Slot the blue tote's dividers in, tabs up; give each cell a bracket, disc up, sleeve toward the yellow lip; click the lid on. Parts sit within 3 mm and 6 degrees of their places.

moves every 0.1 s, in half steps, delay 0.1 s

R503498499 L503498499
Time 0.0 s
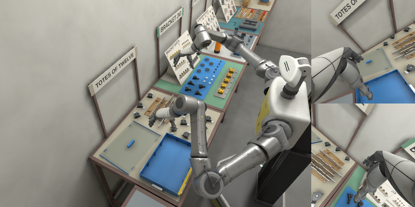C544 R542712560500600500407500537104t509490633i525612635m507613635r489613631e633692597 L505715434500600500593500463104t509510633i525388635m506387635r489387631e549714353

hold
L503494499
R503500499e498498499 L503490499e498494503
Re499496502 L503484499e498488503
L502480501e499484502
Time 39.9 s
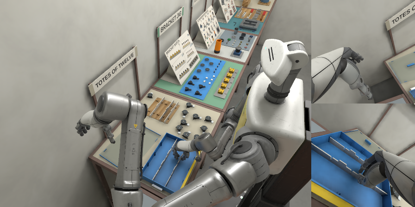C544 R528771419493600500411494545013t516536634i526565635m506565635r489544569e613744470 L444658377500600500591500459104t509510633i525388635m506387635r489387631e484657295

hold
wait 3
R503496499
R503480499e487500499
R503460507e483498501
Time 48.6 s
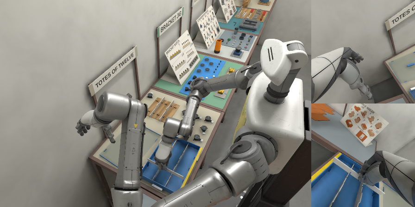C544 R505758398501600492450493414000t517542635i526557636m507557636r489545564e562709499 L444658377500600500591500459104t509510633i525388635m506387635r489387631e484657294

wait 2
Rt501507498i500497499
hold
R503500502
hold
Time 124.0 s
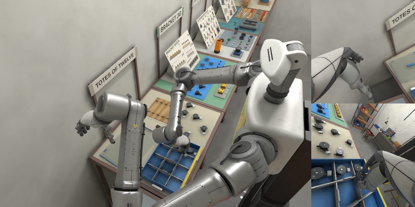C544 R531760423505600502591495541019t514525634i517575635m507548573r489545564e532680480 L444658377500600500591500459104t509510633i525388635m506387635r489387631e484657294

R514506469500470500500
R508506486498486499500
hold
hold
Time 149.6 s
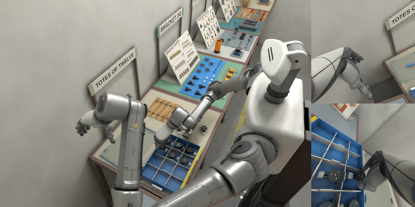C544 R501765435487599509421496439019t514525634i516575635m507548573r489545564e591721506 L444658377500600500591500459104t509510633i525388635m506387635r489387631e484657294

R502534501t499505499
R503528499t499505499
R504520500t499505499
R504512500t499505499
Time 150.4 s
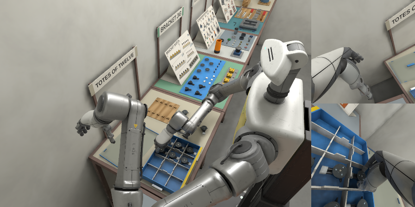C544 R501773435487599509421496439020t514525634i516575635m507548573r489545564e593723504 L444658377500600500591500459104t509510633i525388635m506387635r489387631e484657294

hold
Rt500499500i500501500
Rt500499500i500501500
Rt499497500i500503500
Ri500504500m500500501r500500501
Ri500503500m500499504r500499504
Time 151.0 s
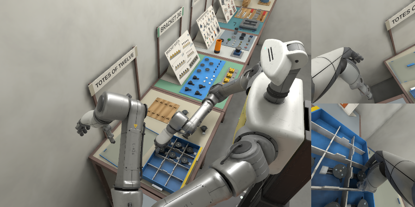C544 R501773435487599509421496439025t514522634i516579635m507548573r489545564e593723504 L444658377500600500591500459104t509510633i525388635m506387635r489387631e484657294

Rm500499505r500499505
Rm500500504
hold
hold
R502476501
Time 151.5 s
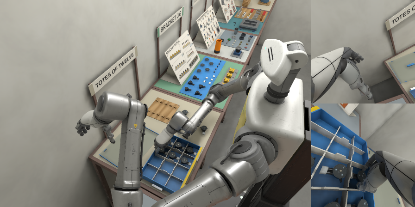C544 R501773435487599509421496439026t514522634i516580635m507547578r489544569e593723504 L444658377500600500591500459104t509510633i525388635m506387635r489387631e484657294

R500454504t500498500i500503500
R489440522498504499500t499497500i500503500m500500501r500500501
R477442547497510498500m500500502
R457462579495518497500t500499500r500500501e485458537
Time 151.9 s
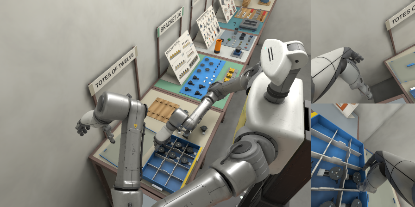C544 R500764438488599509420495441029t513519634i516583635m507547579r489544570e591719509 L444658377500600500591500459104t509510633i525388635m506387635r489387631e484657294

R446484603495522497500r500500501
R439496615495524497500
R438498617495526497500
R437498614494526499500
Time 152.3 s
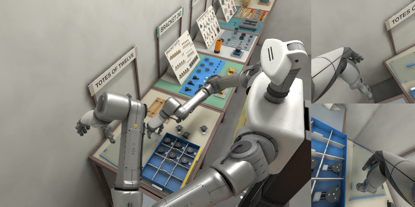C544 R488761459492599506411496454030t513519634i516583635m507547580r489544571e588711515 L444658377500600500591500459104t509510633i525388635m506387635r489387631e484657294

R439498615496524500500
R439496615496524500500
R439496615496526500500
R437498614495526501500
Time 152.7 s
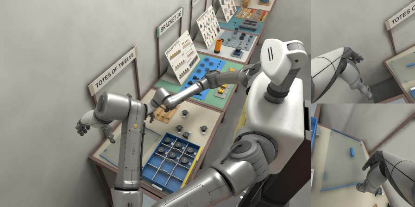C544 R475761483495600503404496471030t513519634i516583635m507547580r489544571e584705518 L444658377500600500591500459104t509510633i525388635m506387635r489387631e484657294

R439502610495524501500
R447516597496522500500
R458532578497518501500
R478540545
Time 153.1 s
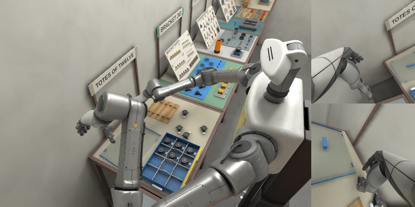C544 R462764505496600499401496488030t513519634i516583635m507547580r489544571e576702516 L444658377500600500591500459104t509510633i525388635m506387635r489387631e484657294

R494538515
R503524499502502501500
hold
R503500499
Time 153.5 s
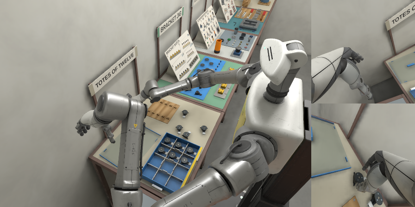C544 R460770509495600499401495491030t513519634i516583635m507547580r489544571e574704514 L444658377500600500591500459104t509510633i525388635m506387635r489387631e484657294

hold
hold
hold
hold
hold
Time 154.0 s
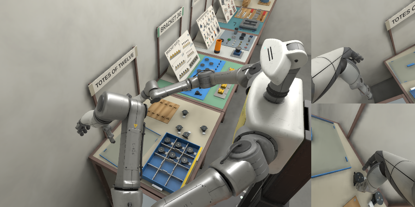C544 R460770509495600499401495491030t513519634i516583635m507547580r489544571e574704514 L444658377500600500591500459104t509510633i525388635m506387635r489387631e484657294

hold
R503506499500502500500t500501500i500499500
R501516498t500505500i500495500m500500498r500500498
R501520498502502501500t500501500i500499500m499500500r500500501
R502514501t500503500i500497500r500500501
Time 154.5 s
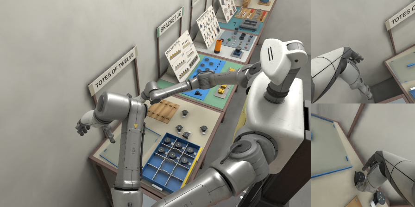C544 R460773509495600500400495492026t514522634i516580635m507547579r489544570e574705512 L444658377500600500591500459104t509510633i525388635m506387635r489387631e484657294

R503506499t500499500i500501500
Rm500500501
hold
Rt500502500i500498500
Rt501505500i500495500
Ri500495500
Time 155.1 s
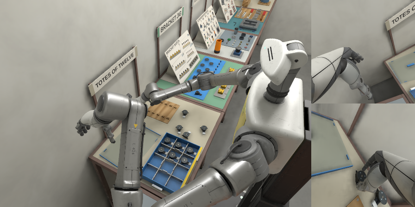C544 R460774509495600500400495492025t514522634i516580636m506547580r489544571e574706511 L444658377500600500591500459104t509510633i525388635m506387635r489387631e484657294

Rt501504500i500495500
Rt501504500i500495500
Rt500500499i500498500
Rt500504499i500495499m500500498r500500498
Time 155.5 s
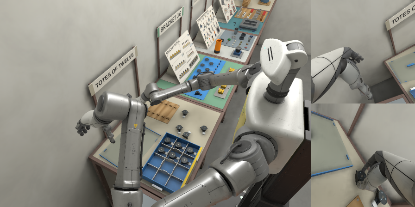C544 R460774509495600500400495492020t514526634i517576636m506547580r489544571e574706511 L444658377500600500591500459104t509510633i525388635m506387635r489387631e484657294

Rt500504499m500500496r500500497
Rt500506500i500494499r500500497
Rm500500497r500500497
Rt500505499m500500497r500500497
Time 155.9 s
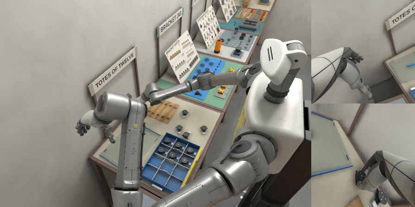C544 R460774509495600500400495492019t514525634i516575636m507547576r489544568e574706511 L444658377500600500591500459104t509510633i525388635m506387635r489387631e484657294

Rt500505499m500500497
Rt500505499r500501498
R503496499
R503476499
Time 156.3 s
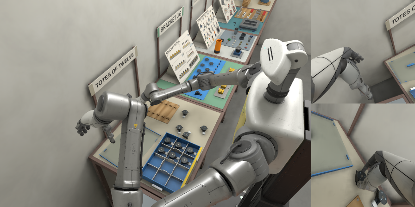C544 R460774509495600500400495492019t514526634i516575636m507547573r489544565e574706512 L444658377500600500591500459104t509510633i525388635m506387635r489387631e484657294

R504454498
R509432489499490502500e501464533
R516426477498476499500e504452540
R530446453498452499500e503450539
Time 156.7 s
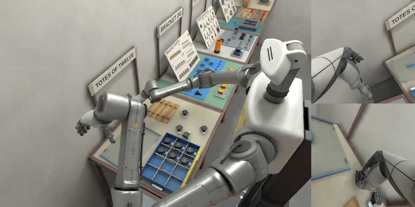C544 R461764507494600500401494488019t514526634i516575636m507547573r489545565e576700518 L444658377500600500591500459104t509510633i525388635m506387635r489387631e484657294

R545478429498432499500
R551496418500420500500
R552498417499416497500
R553498415499416497500
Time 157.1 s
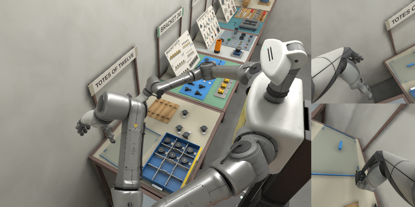C544 R469760493495600499418495443019t514526634i516575636m507547573r489545565e576692523 L444658377500600500591500459104t509510633i525388635m506387635r489387631e484657294

R551498414497416498500t500505499m500500499
R551498414497416498500t500505499i501495499
R551496414499418497500t500505499
R551498414499418497500t500505499
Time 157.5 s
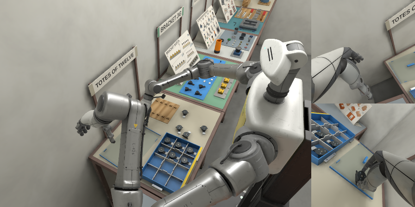C544 R480760475497600496464495407019t514526634i516575636m507547572r489545565e570691520 L444658377500600500591500459104t509510633i525388635m506387635r489387631e484657294

R551498414499416497500t499505499
R551498414499416497500t499505499
R551498414499416497500t499505499
R551498414499416497500t499505499e435496441
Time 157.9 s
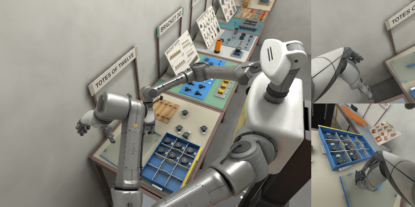C544 R490760458500600496522496403019t514525634i517575636m507547572r489545565e559691511 L444658377500600500591500459104t509510633i525388635m506387635r489387631e484657294

R551500414499418497500t499505499e435494438
R551498414501418498500t499505499
R553498415501418498500t499505499
R553498415501416498500t499505499
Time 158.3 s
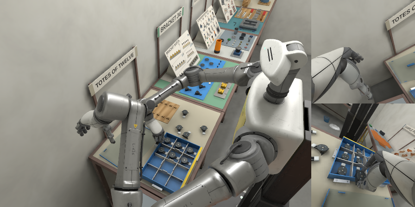C544 R500760440502600496573496432019t514525634i517575636m507547572r489545565e548691500 L444658377500600500591500459104t509510633i525388635m506387635r489387631e484657294

R553500415501416498500t499505499
R552498412501418498500t499505499e446494410
R552498412501418498500t499505499e437466407
R551498414501418498500t499505499e431442401
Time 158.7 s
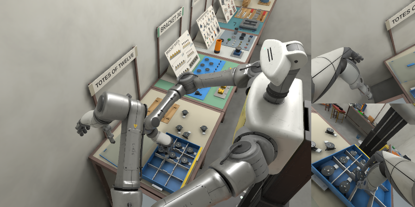C544 R510760422504600499599495484019t514525634i517575636m507547572r489545565e537688483 L444658377500600500591500459104t509510633i525388635m506387635r489387631e484657294

R551498418503418499500t499505499e446456398
R550498423500424500500t499505499e457466396
R546498430500432500500t499505499e468468402
R534502450500450500500t499505499e480480423
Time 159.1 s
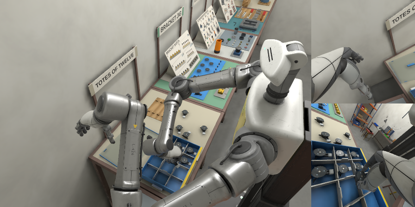C544 R520760405504600502591495541019t514525634i517575636m507547572r489545565e527679462 L444658377500600500591500459104t509510633i525388635m506387635r489387631e484657295

R523506469500470500500t499505499e493500449
R511506486500486500500t499505499e499506474
Rt499505499e500504488
Rt499505499
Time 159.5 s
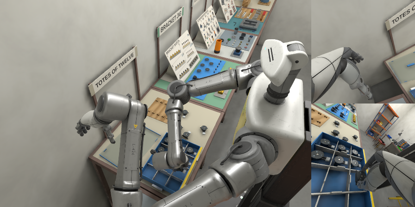C544 R524761399504600503581495558019t514525634i517575636m507547572r489545565e526679455 L444658377500600500591500459104t509510633i525388635m506387635r489387631e484657295

R503498502t499505499
Rt499505499
Rt499505499
Rt499505499
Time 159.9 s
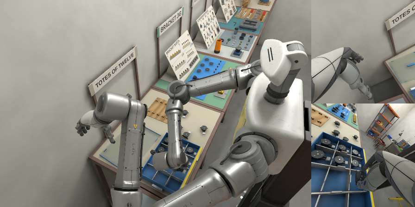C544 R524761399504600503581495558019t514525634i517575636m507547572r489545565e526679456 L444658377500600500591500459104t509510633i525388635m506387635r489387631e484657295

Rt499505499
Rt499505499
Rt499505499
Rt499505499
R503510502498500499500t499505499
R504522505496498500500t499505499
R504532505t499505499
R502536504t499505499e514534497
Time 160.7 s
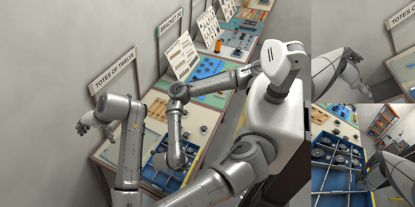C544 R524764400504600502581495559019t514525634i517575636m507547572r489545565e527682456 L444658377500600500591500459104t509510633i525388635m506387635r489387631e484657295

R503534499t499505499e517542494
R504528500t499505499e515536495
R503520502t499505499e509522493
R503514502t499505499e505512496
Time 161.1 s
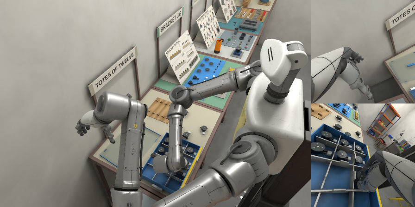C544 R524771400504600502581496559019t514525634i517575636m507547572r489545565e530689455 L444658377500600500591500459104t509510633i525388635m506387635r489387631e484657295

R502508501t499505499
R502504501t499504499i500497499
Rt500501500i500499500
Rt500499500i500501500
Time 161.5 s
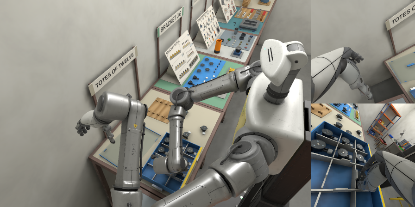C544 R524773400504600501581496559021t514524634i516576636m507547572r489545565e530690455 L444658377500600500591500459104t509510633i525388635m506387635r489387631e484657295

hold
Rt500499500i500501500
Rt500499500i500501500
Rt499497500i500503500
Rt499496500i500504500
Rt500498500m500500504r500499503
Rt500499500i500502500m500500505r500499504
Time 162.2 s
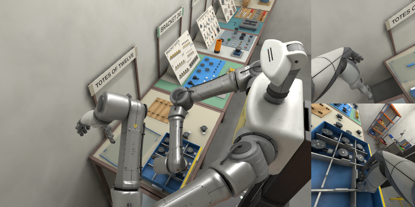C544 R524773400504600501581496559026t514521634i516580636m507547573r489544566e530690455 L444658377500600500591500459104t509510633i525388635m506387635r489387631e484657295

Rt500499500
Rm500500502
hold
Rt500498500
hold
R502494501
R502478501
